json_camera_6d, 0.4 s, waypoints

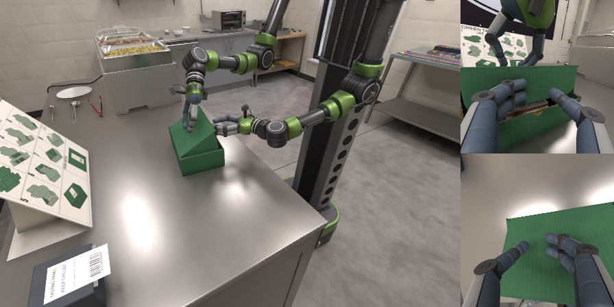R -147 -98 789, -20 92 32, -33 -38 87, 25, tips 0 -22 145, 12 21 147, -12 20 146. L -55 -111 845, -100 -1 9, 8 -60 79, 34, tips 0 26 145, 12 -25 147, -12 -24 147. Base. Camera 537, -1 -80 -60
{"right": {"position": [-0.147, -0.098, 0.789], "rotation": [-0.923, -0.071, -0.379, -0.327, -0.377, 0.867], "gripper": 0.025, "thumb": [0.000, -0.022, 0.145], "index": [0.012, 0.021, 0.147], "middle": [-0.012, 0.020, 0.146]}, "left": {"position": [-0.055, -0.111, 0.845], "rotation": [-0.049, -0.798, -0.601, 0.076, -0.602, 0.795], "gripper": 0.034, "thumb": [0.000, 0.026, 0.145], "index": [0.012, -0.025, 0.147], "middle": [-0.012, -0.024, 0.147]}, "base": [0.000, 0.000, 0.000]}

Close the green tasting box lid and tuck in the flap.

{"right": {"position": [-0.140, -0.089, 0.797], "rotation": [-0.922, -0.060, -0.383, -0.335, -0.374, 0.865], "gripper": 0.026, "thumb": [0.000, -0.021, 0.146], "index": [0.012, 0.021, 0.147], "middle": [-0.012, 0.024, 0.147]}, "left": {"position": [-0.053, -0.103, 0.853], "rotation": [-0.041, -0.801, -0.597, 0.083, -0.598, 0.797], "gripper": 0.037, "thumb": [0.000, 0.026, 0.145], "index": [0.012, -0.025, 0.146], "middle": [-0.012, -0.033, 0.149]}, "base": [0.000, 0.000, 0.000]}
